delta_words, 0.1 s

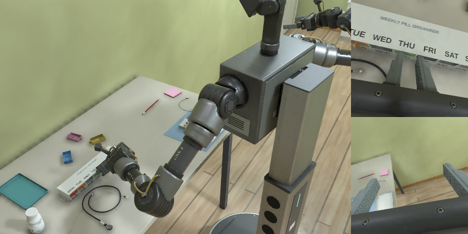R 545 667 1680, -70 33 63, 67 -1 74, 110. L -355 1075 1119, -58 73 37, 55 1 84, 22. Base. Camera 1136, -2 59 81, 100 3 0

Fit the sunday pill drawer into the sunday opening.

R left 1 away 1 tipaway 0 L left 19 up 30 away 44 ccw 2 B500500500
